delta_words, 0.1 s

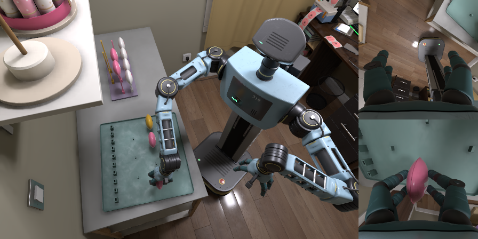R -63 1062 295, -25 97 -6, 94 26 20, 34, tips 19 -24 130, 19 25 131, -19 25 131, -19 -24 131. L 312 838 244, 0 100 0, -70 0 72, 112, tips 19 66 131, 19 -66 131, -19 -66 131, -19 66 131. Base. Camera 1157, 3 86 52, 100 -3 0

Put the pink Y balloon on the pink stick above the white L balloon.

R right 2 up 28 away 2 tipaway 0 close 15t500507499i500487497m500486496r500512497 L right 0 tipaway 0 B500500500
